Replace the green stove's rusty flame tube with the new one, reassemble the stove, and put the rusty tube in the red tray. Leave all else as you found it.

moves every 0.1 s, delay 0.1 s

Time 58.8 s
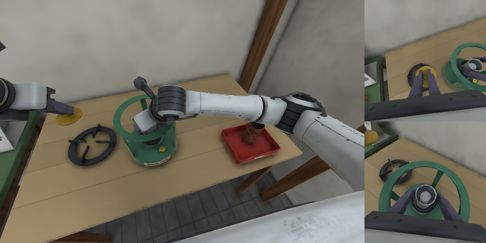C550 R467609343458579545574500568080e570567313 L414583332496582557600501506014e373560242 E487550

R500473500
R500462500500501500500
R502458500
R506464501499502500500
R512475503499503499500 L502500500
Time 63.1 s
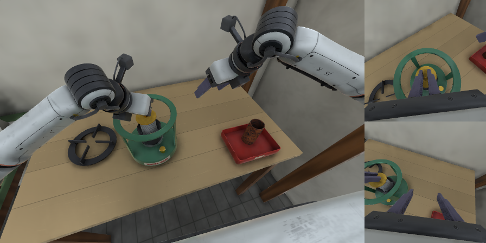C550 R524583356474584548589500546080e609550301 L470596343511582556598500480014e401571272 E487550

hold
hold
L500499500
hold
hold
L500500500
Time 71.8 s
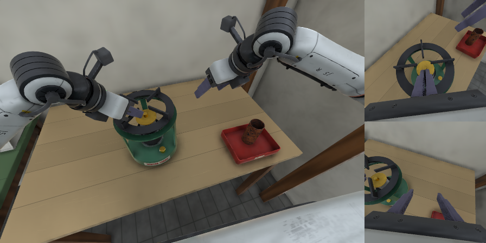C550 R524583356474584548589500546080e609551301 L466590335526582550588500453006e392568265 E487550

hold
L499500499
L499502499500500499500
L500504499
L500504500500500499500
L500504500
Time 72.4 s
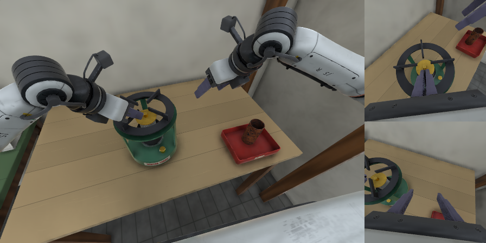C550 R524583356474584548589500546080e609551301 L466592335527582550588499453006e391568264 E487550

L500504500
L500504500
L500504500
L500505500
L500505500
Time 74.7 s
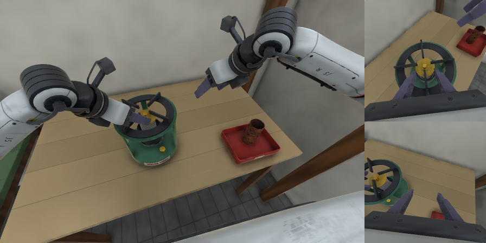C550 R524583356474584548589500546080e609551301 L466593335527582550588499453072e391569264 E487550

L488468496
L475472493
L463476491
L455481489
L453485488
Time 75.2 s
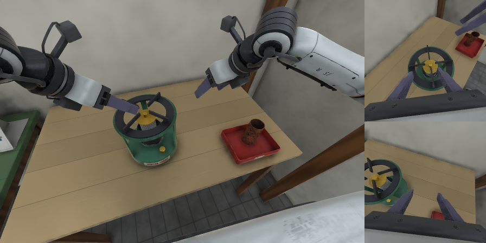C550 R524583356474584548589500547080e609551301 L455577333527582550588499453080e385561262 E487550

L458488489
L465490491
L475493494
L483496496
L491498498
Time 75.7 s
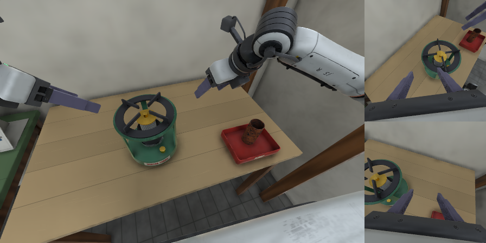C550 R524583356474584548589500547080e609551301 L435571327527582550588499453080e374557247 E487550

hold
hold
hold
hold
hold
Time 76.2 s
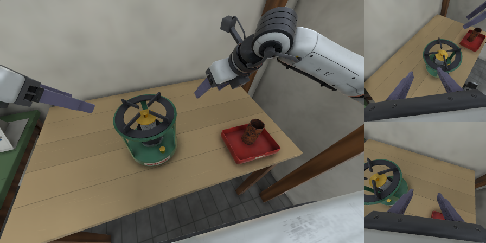C550 R524583356474584548589500546080e609551301 L432570327527582550588499453080e374556245 E487550

hold
hold
hold
hold
hold
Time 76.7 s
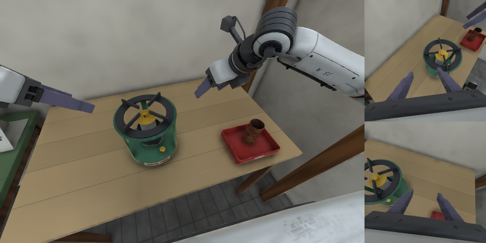C550 R524583356474584549589500546080e609551301 L432570327527583550588499453080e374556246 E487550

done
